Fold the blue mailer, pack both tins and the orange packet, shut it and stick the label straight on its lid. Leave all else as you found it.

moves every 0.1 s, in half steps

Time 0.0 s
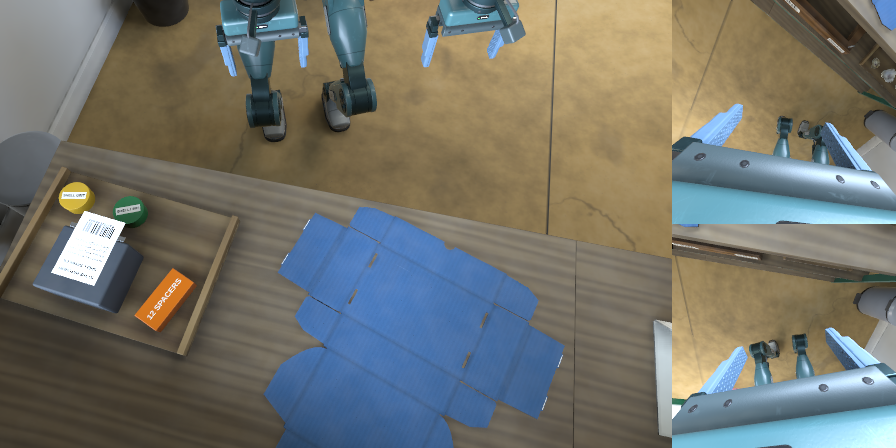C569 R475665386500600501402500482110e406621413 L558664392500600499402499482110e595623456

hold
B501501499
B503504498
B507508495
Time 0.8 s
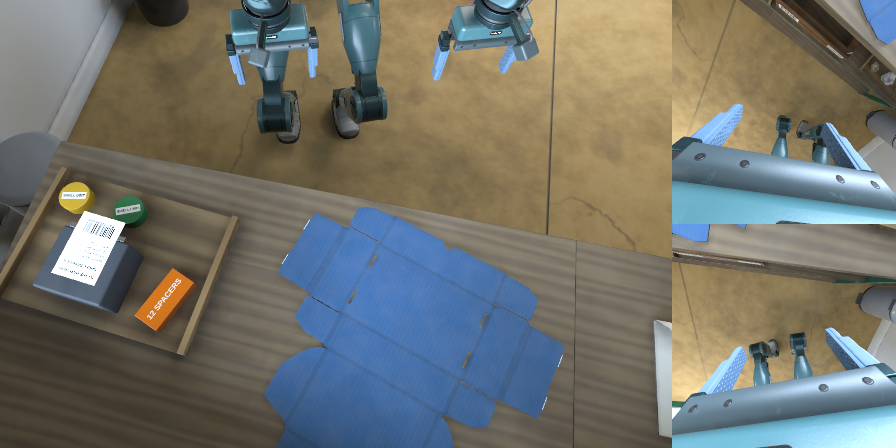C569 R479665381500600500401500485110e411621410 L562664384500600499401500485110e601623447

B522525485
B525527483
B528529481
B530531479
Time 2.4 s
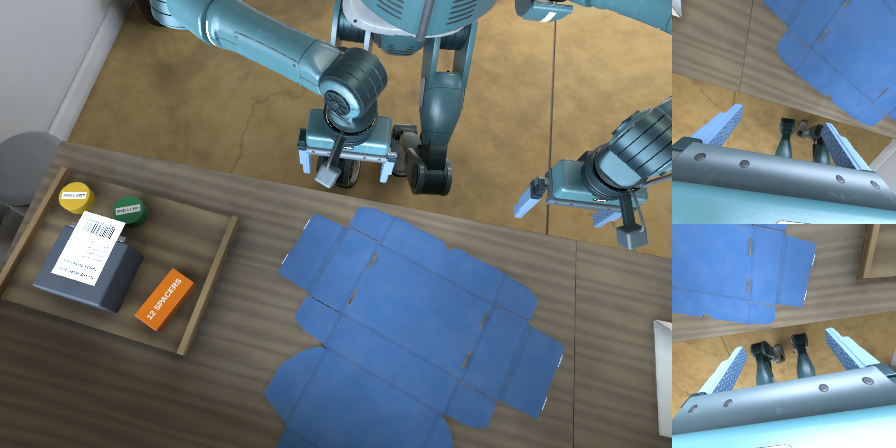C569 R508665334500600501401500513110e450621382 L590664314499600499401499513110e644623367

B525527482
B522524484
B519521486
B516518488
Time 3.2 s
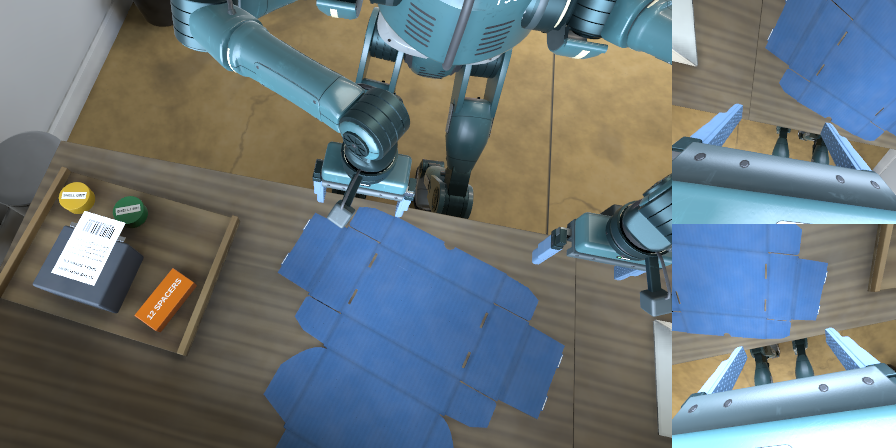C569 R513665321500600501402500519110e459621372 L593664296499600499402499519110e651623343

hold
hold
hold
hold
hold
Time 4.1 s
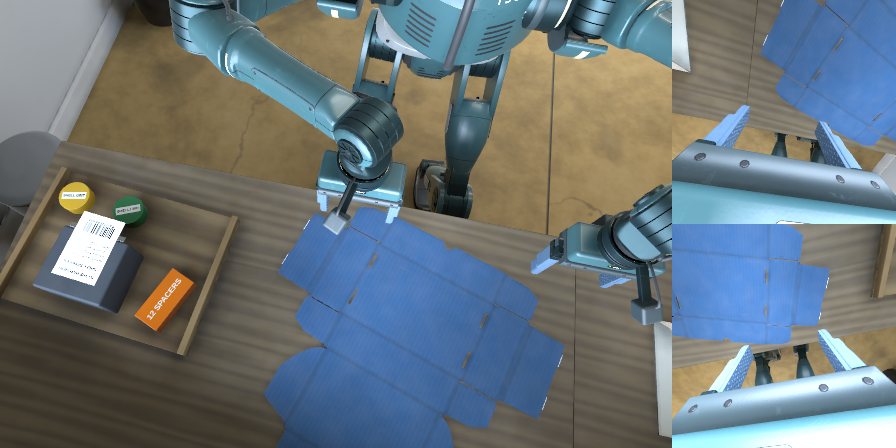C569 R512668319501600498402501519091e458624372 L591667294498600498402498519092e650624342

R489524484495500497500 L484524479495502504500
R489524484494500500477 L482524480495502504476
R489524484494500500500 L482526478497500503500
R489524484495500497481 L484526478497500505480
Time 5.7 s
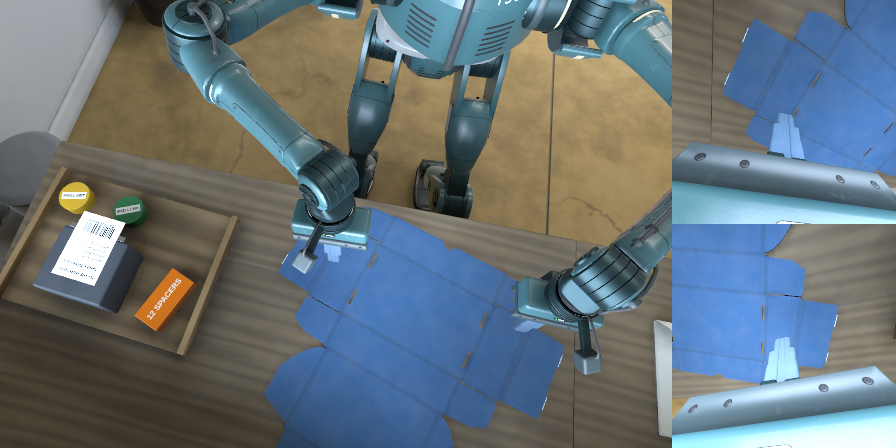C569 R504687307506599485402509519000e453634373 L579687278489599488403492521000e640633335

R503540497 L502538493
R509578494e504528491 L505574488501498502500
R508584492498500501500 L506580490
R505568495 L505562495498500501500
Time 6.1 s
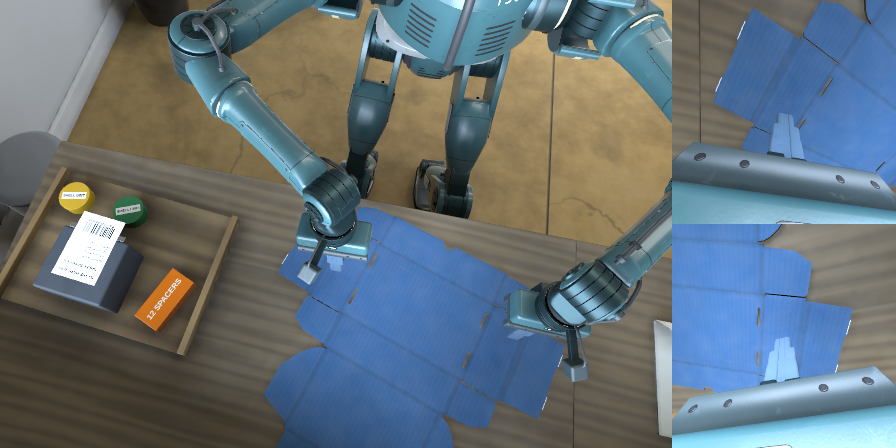C569 R505698306506599485402509519000e454639371 L579697276489599489403491520000e640639334

R504552499 L501546498
R502536499 L502534499
R500518500 L500518500
hold
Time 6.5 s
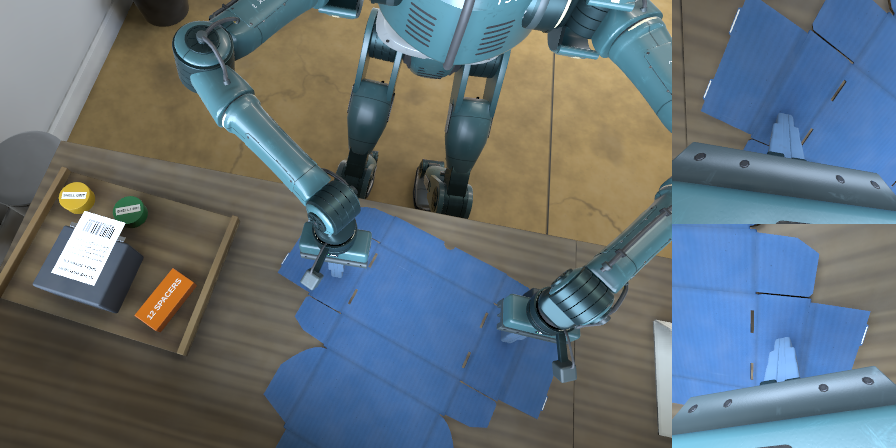C569 R506707305506598483402509518000e454643370 L580706275488599487403491521000e640643334

hold
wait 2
R497508503 L501508510
R493510506 L500510529
R488510509 L499512544
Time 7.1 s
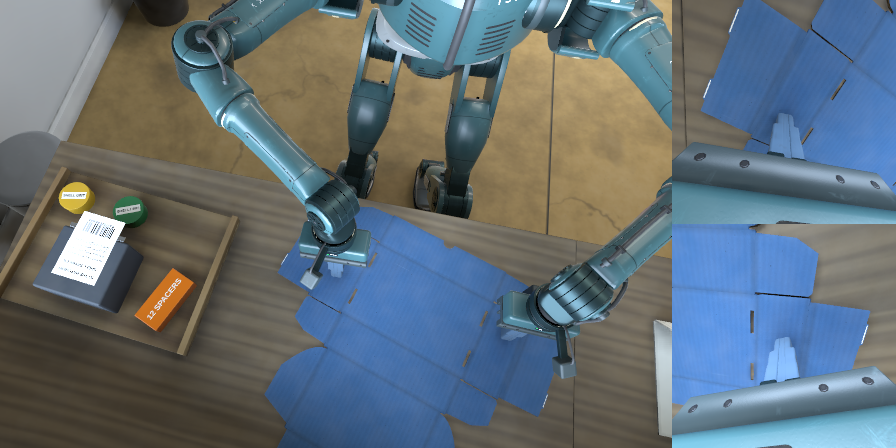C569 R506707306506598483402509518000e453643371 L580706278488598487403491521000e642642334

R487510512502500501500 L499512550
R487512512 L499514550
R487512512 L497516551
R487512514 L498514552
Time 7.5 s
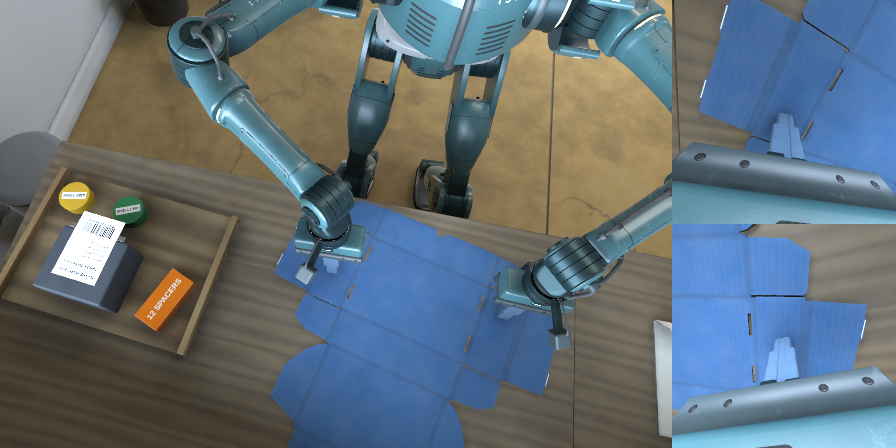C569 R504707308506598483402509518000e451643373 L579706287488598486403492521000e647642337

R487512514 L498516554
R485512514 L498516552
R485514514 L496516553
R485512514 L496518555
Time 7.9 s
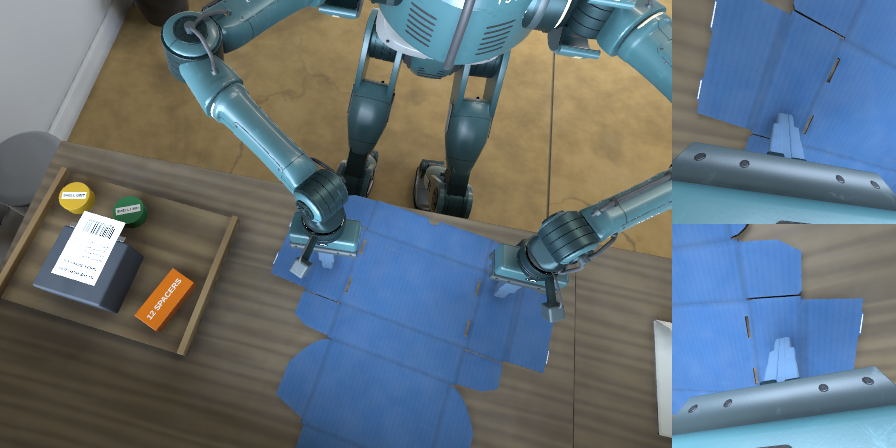C569 R502707310506598483402509518000e449643375 L579706296488598486403492521000e651641338

R487512514 L496518555
R487514514 L498516552506500500500
R487512514 L496516555
R489512513 L497516544
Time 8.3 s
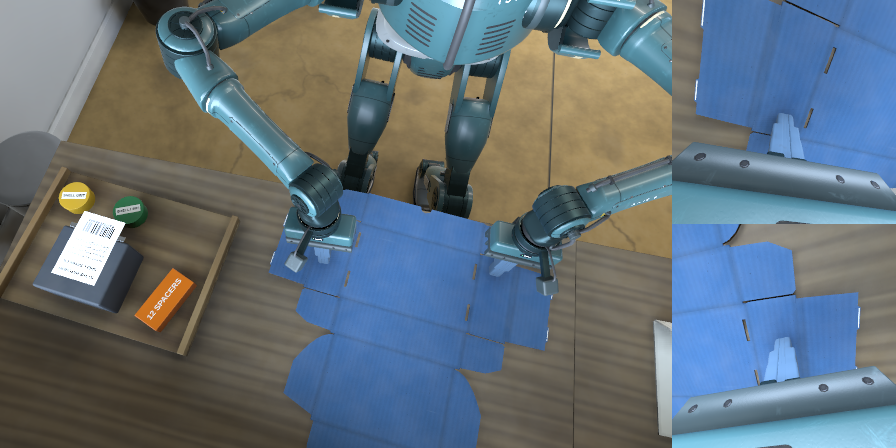C569 R500707312506598483402509518000e447643377 L578706306488598486403491520000e654641340

R492512508 L499516525
hold
hold
R505494503502502501510 L499488519
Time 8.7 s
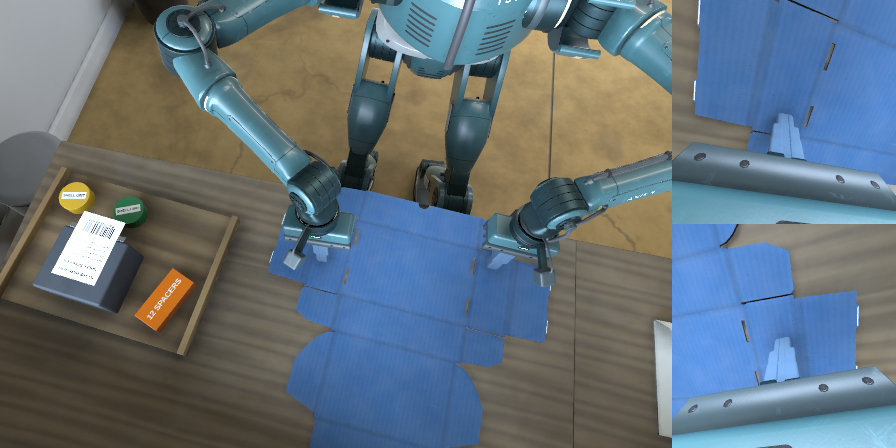C569 R499707313506598483402509518000e446643378 L577706308488598486403491521000e654641340

R516478504503502503521 L494466533501500498500
R529476498501502504500 L481468545494502500500
R535488491501502504524 L468490558487502499500e486484493
R534500489501502504500 L463504564485502498500e472484487
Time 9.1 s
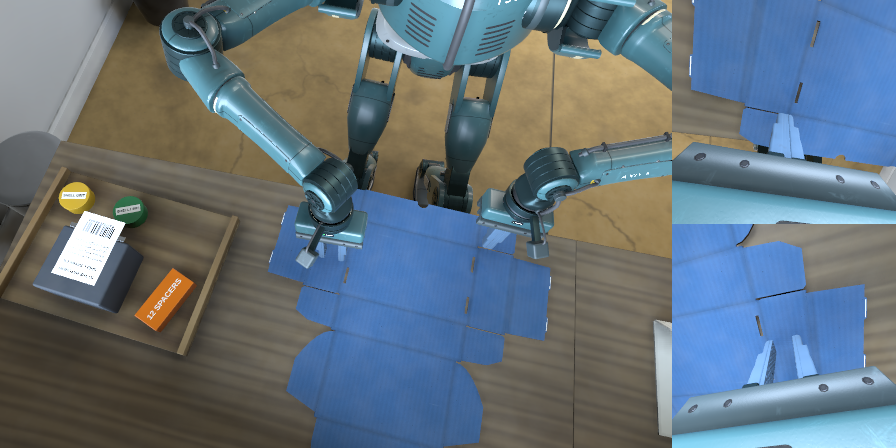C569 R505704312503599485402506520029e450641374 L573701318489598482403493522000e653638340

R534500489501504504519 L463506568487502497500e464486483
R537500490501504504500 L463506570487502499500
R537500490501502504518 L462504566487502499500
R537500490501502504500 L460506567487502499500
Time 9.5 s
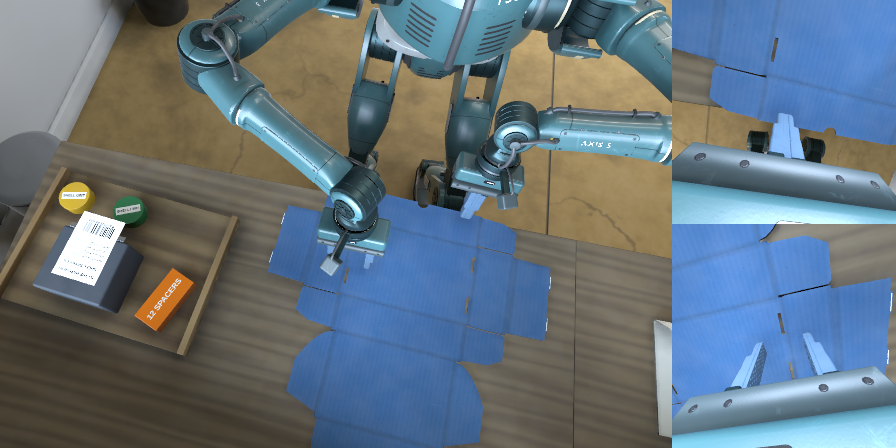C569 R513704310500599486402503522057e457640368 L565702333490595472403497524000e643636336

R536500488499502504519 L462506566487500499500
R537502490499502504500 L464508559487500499500
R533504491501504502509 L468512544487502499500
R525512493501502502500 L478522510490502501500e451504495
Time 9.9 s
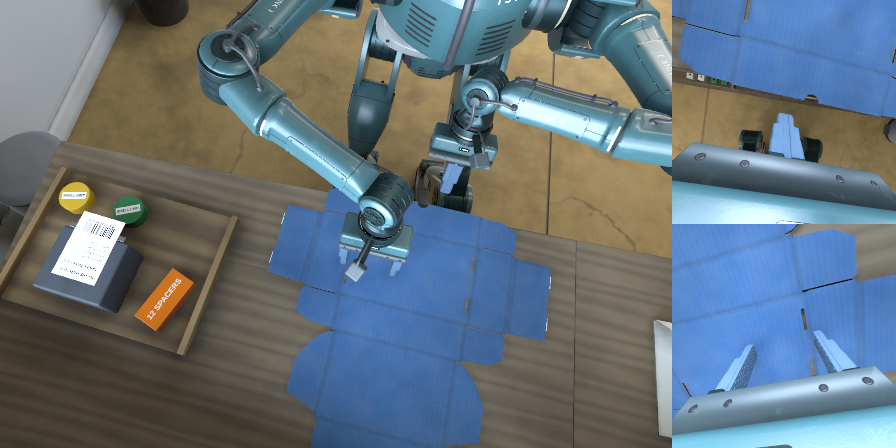C569 R520704308497599486403500524079e465640363 L557704346490592462403500525000e626636331

R515522496 L486530479494500502500
R508532498 L492530469496500501500
R502536499 L495524472496500501500
R498532501 L494504477497502505500
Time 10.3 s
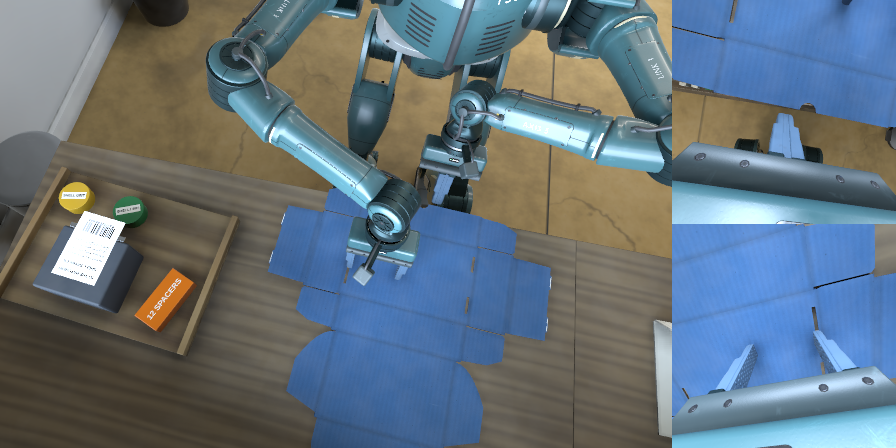C569 R523707307496599485403500524079e467642362 L554710341489590458403500525000e624639331

R498532501502502501500 L494484479500504508500
L499472482503506512500
L502468483504508515500
L504466478503508518500
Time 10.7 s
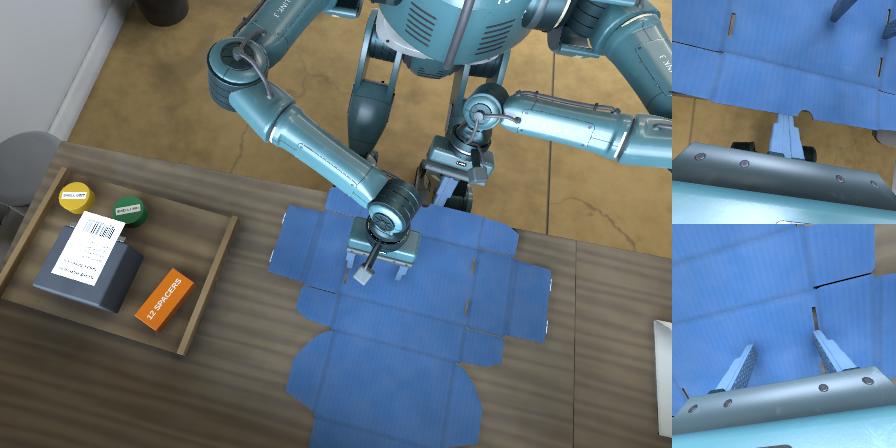C569 R523707307496599485403500525079e467642362 L554705338480590461405491529000e633638332

L505466474503508518500
L507468471503508518500
L506472467502506516500
L505476464501504512500
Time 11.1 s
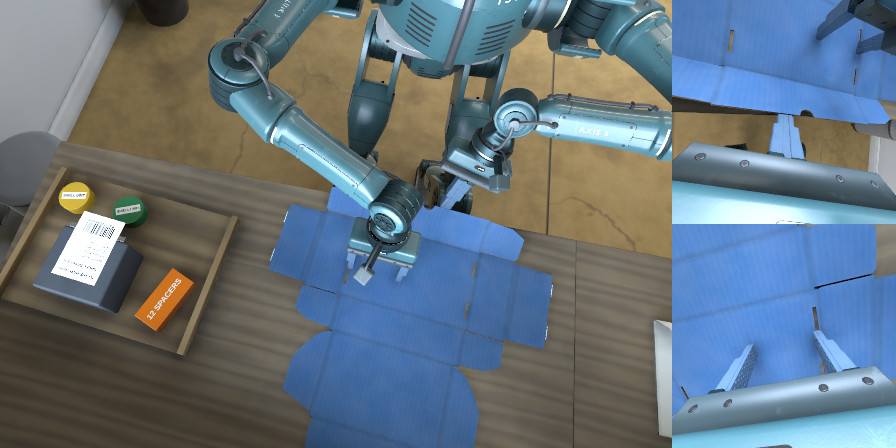C569 R523707307496599485404500526079e467642362 L556699334466588466409478535000e646638337

L505478459501504510500e538494519
L508482454502502508500e534494518
L509488448502500506500e525498514
L506496445502500501500
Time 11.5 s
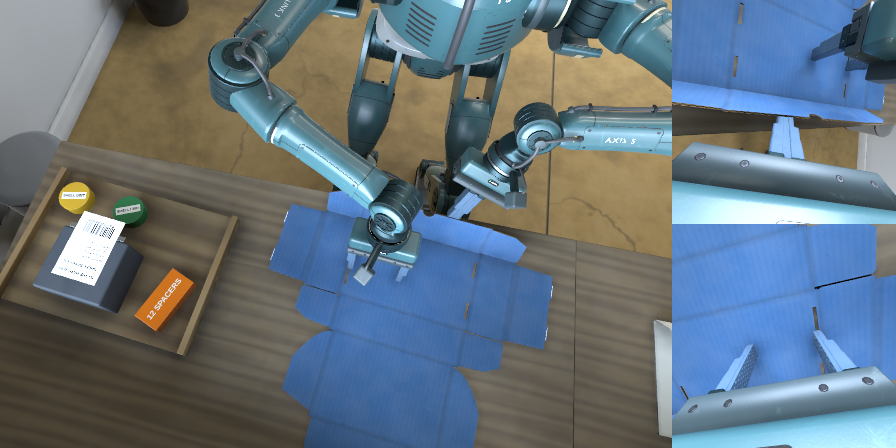C569 R523707307496599485404500526079e467642361 L557695326460586468411472536000e653637340

L504504445505500496500
L498512449509498495500
L495520452512498492500
L497530457520498490500
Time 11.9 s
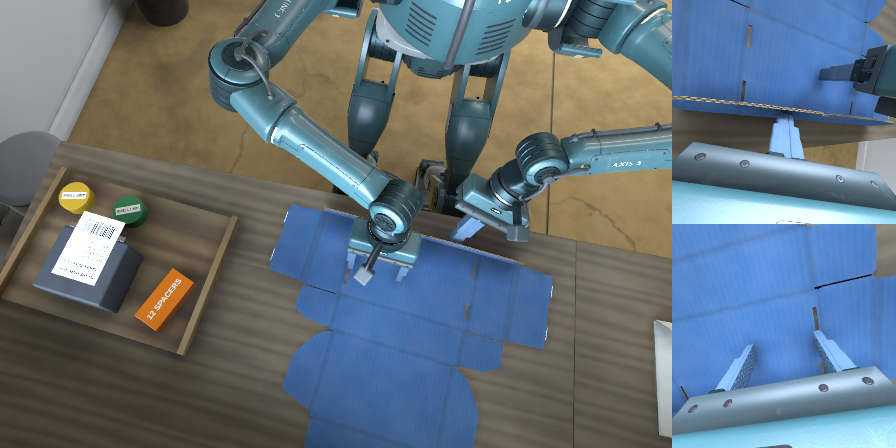C569 R523707307496599485404500526079e467642361 L558697316463589474410473534000e651638339

L496536464526498489500
L499542473528498490500
L501546481528498490500
L502546483519498493500
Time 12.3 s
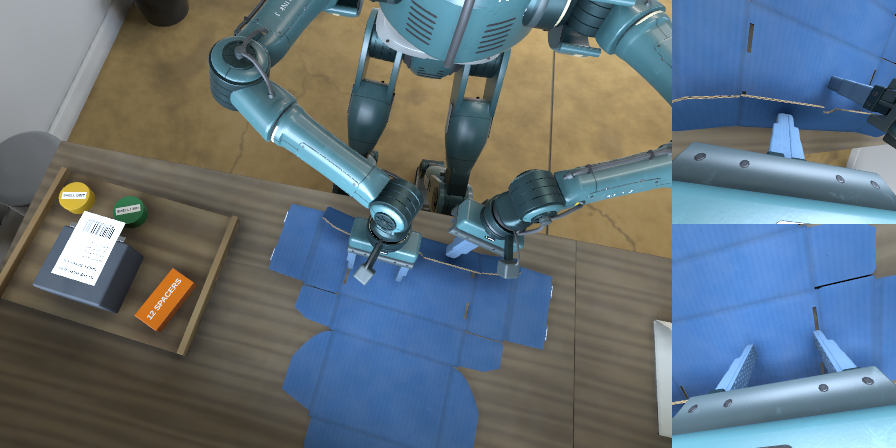C569 R523707307496599484404500526079e467642361 L557700312468595493409471529000e645640336

hold
hold
L506536490499498496500
L509510502489498499500e510488506
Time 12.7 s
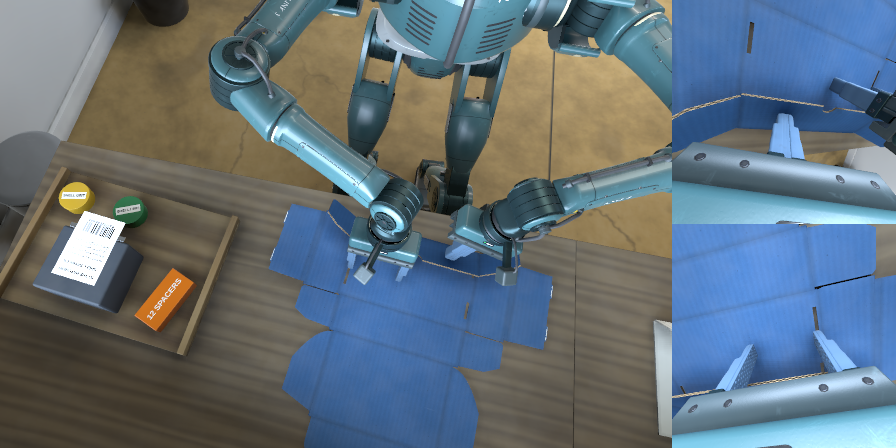C569 R523707307496599484404500526079e467642361 L556701311468595494409471528000e645641336

L515478517478498502500
L524450535480498501500
L529436538487500499515
L529440507496500495500
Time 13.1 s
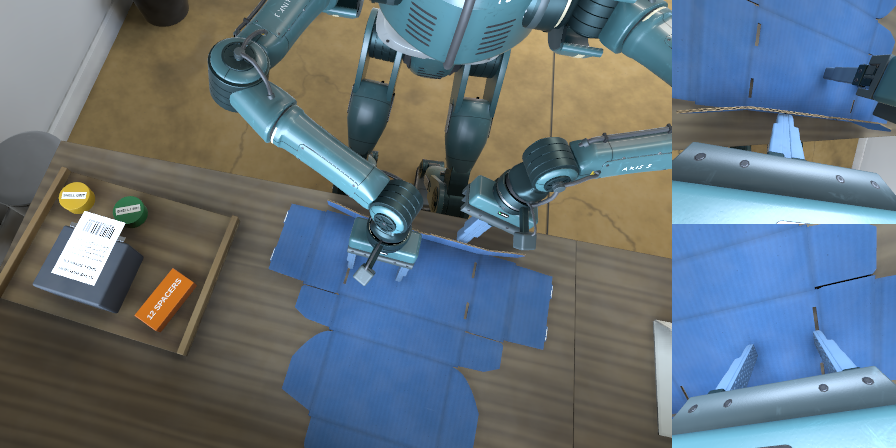C569 R523707307496599485404500526079e467642361 L561692318467592481409474531000e653635340

L525452470505498488529
L521476447509498487500
L517500440508498490528
L518512437506498490500e481498491
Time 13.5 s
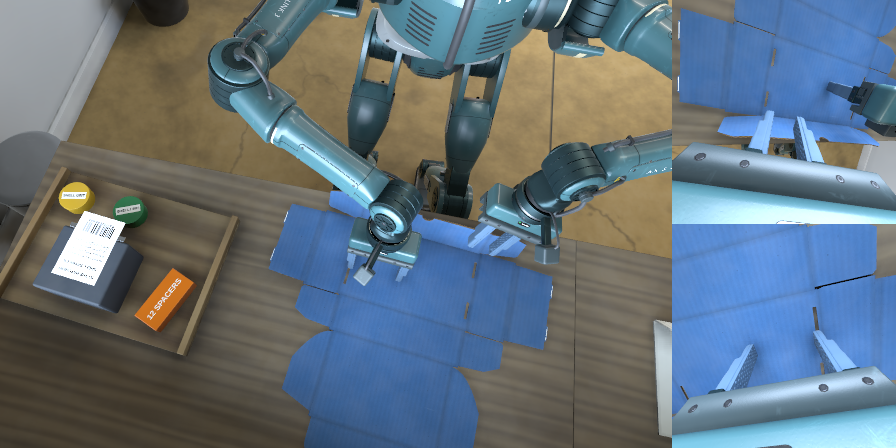C569 R523707307496599485403500526079e467642361 L566685310473595484407479529029e652632340

L516512438506498490524
L514512436506498490500
L513520434506498490516
L510530429506498490500
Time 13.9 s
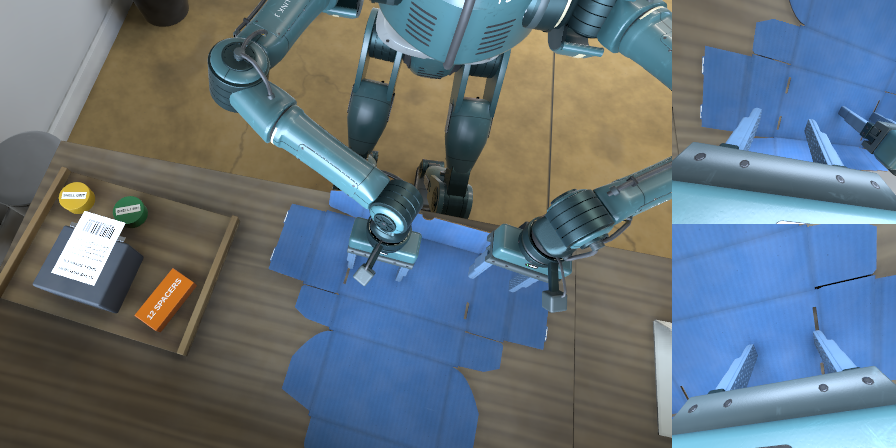C569 R523707307496599485403500526079e467642361 L570688295481598488405485527066e645633337

L504542422506498490510
L500552417504500491500
L499556419504500491504e430528478
L497554435502498493500e433524481
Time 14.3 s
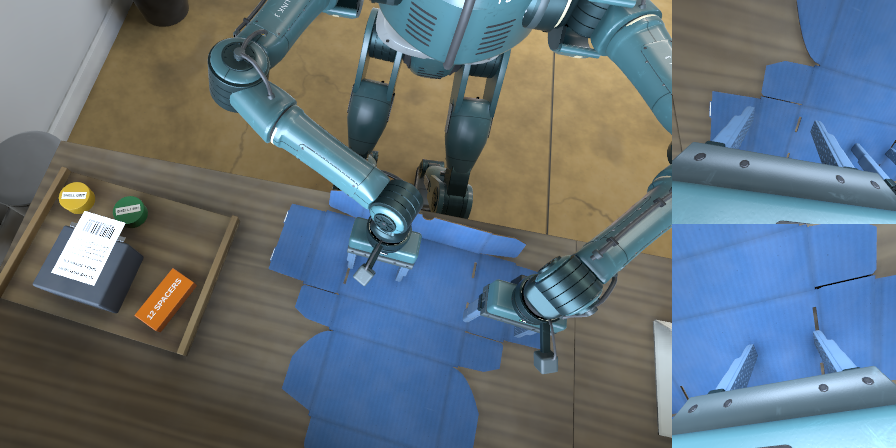C569 R523707307496599485403500526079e467642361 L571698278489599493404491526080e632639332

L496548454500498494500
L499544473
L499536490
L499522498500500500500
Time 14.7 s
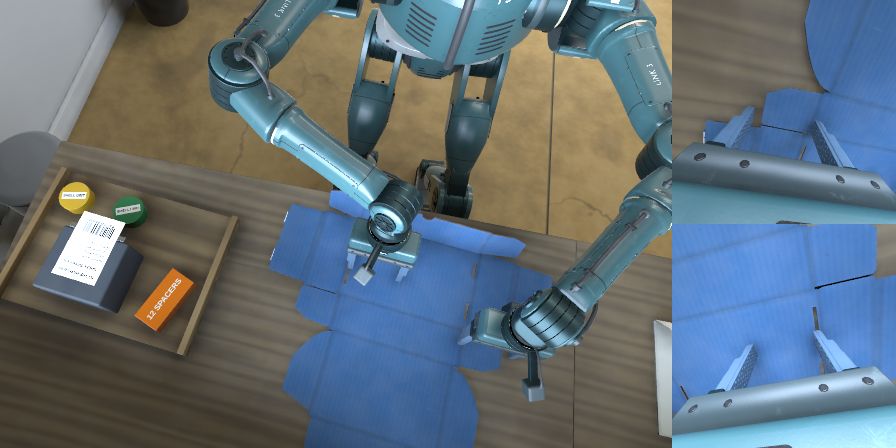C569 R523707307496599484403500526079e467642361 L570706272492599493403494525080e625643330

L499520498
hold
hold
L495508491501506504500
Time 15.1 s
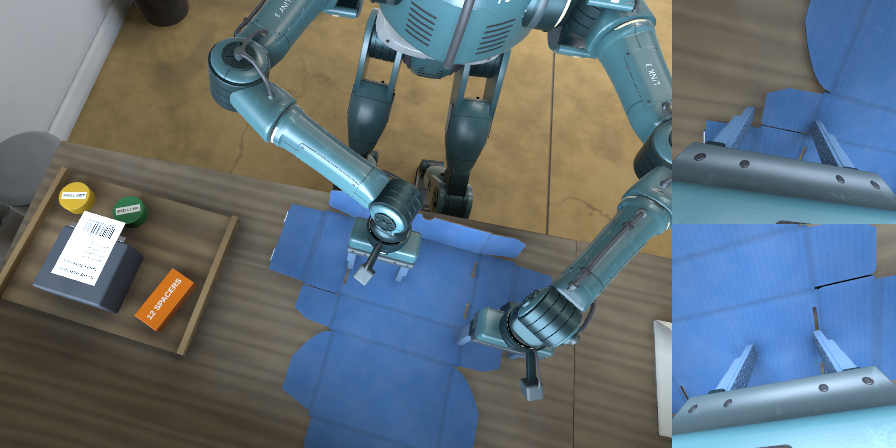C569 R523707307496599484403500526079e467642361 L570706272493599493403495525080e624643330

L491500484501508504500
L492508486501506504500
L495516495
L497518497
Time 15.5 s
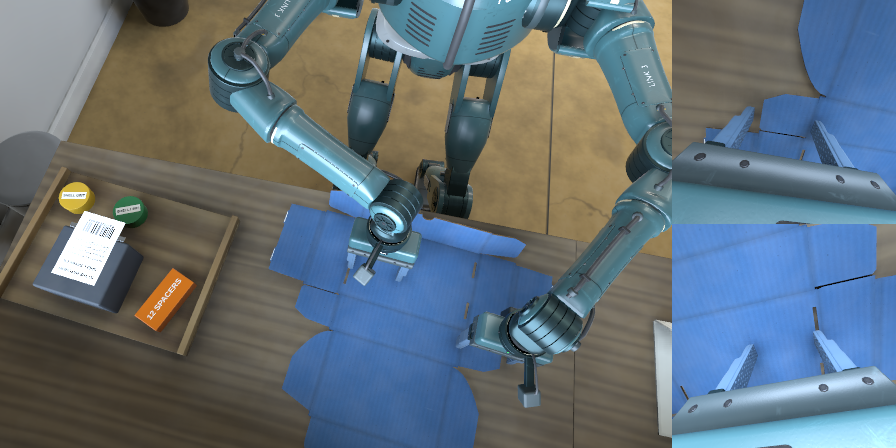C569 R523707307496599484403500526079e467642361 L569706270492599494404494528080e621644330

hold
hold
L491516498
L484514502
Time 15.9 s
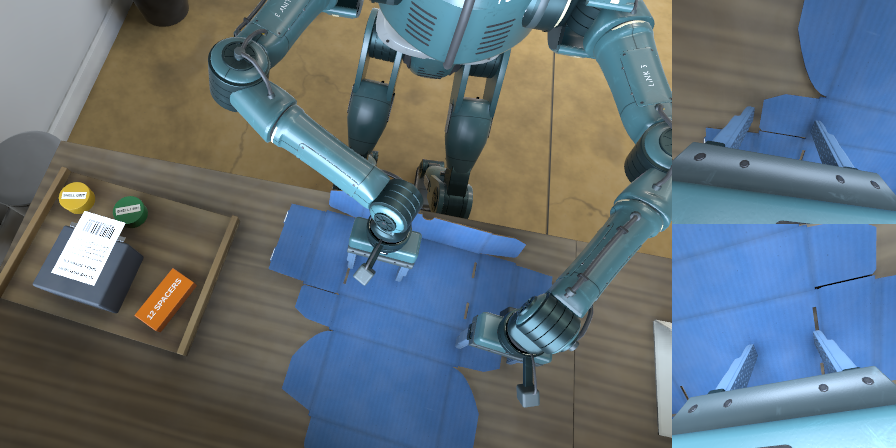C569 R523707307496599484403500526079e467642361 L569706270493600493404495528081e621644330

L480512503
L476510504
L476508504
L484500502
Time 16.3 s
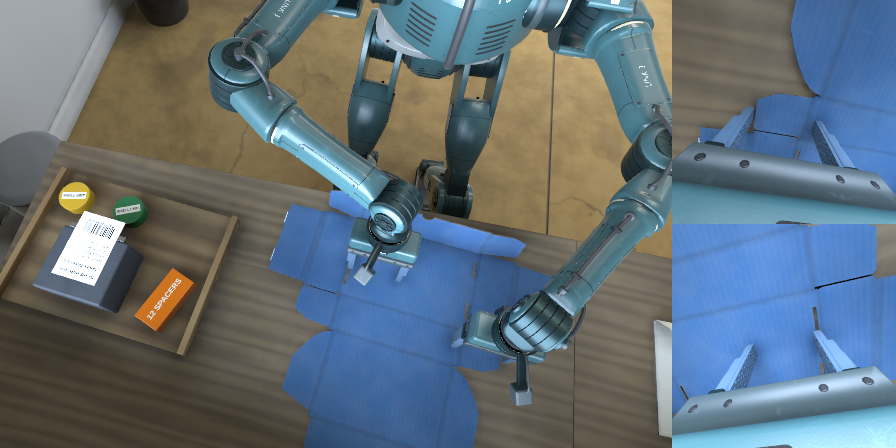C569 R523707307496599484403500526079e467642361 L567706270494600493404496528081e619644330

L488490501
L486478502
L484472502
L482474503
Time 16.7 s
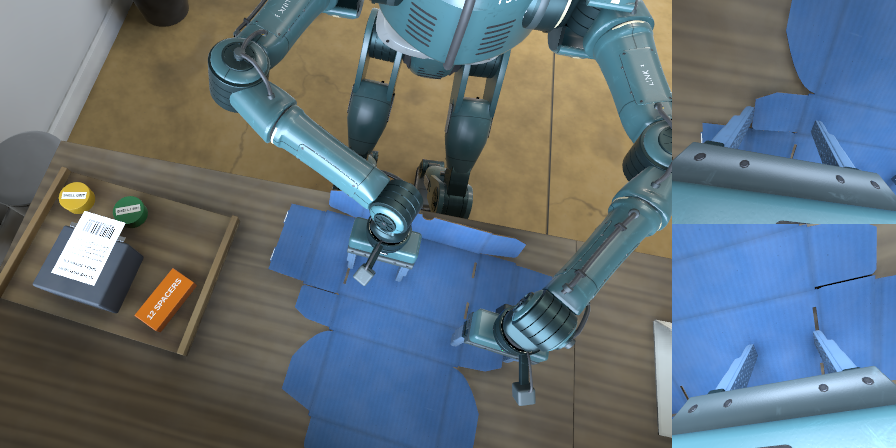C569 R523707307496599485403500526079e467642362 L567702270493600494404495528081e619643330

L482476503
L484482502
L501502496
L518522491
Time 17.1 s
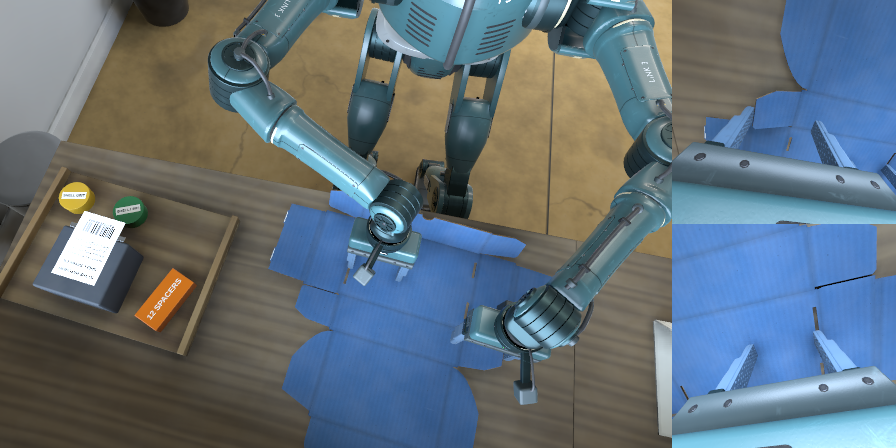C569 R523707307496599485403500526079e467642362 L566699271492599494404494529080e619641330

L519542493e516514500
L508548498e508516500
L492532502e498512499
L486510502e494502502
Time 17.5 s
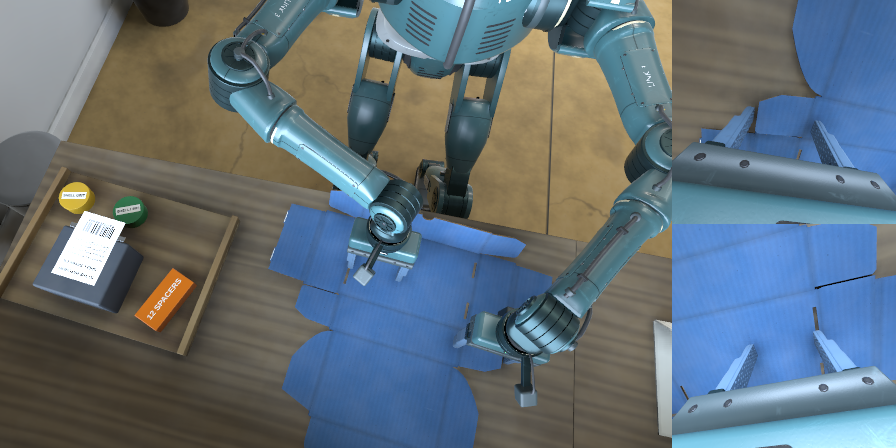C569 R523707307496599485403500526079e467641361 L568706270492599493404494529081e621644330

L480494503
L480480503
L480470503
L474470505501500502493
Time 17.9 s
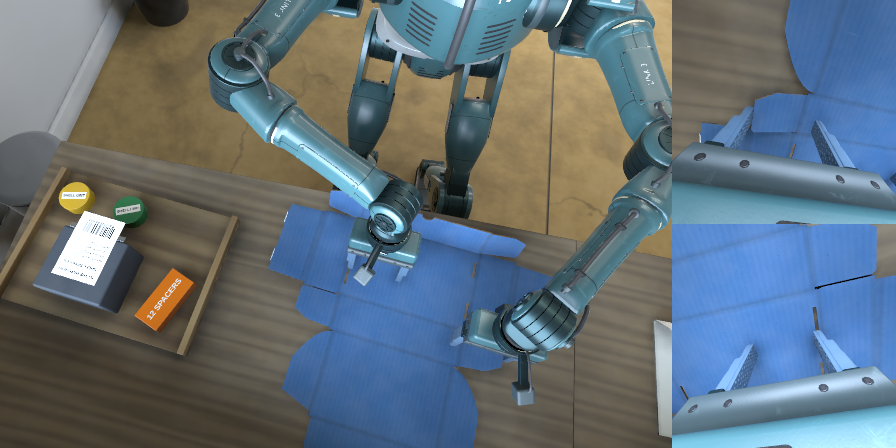C569 R523707307496599485403500526079e467642362 L566702270492599494404494528081e619642330

L472472505
L471474506501502504480
L472488503501502504500
L484500496500500500483
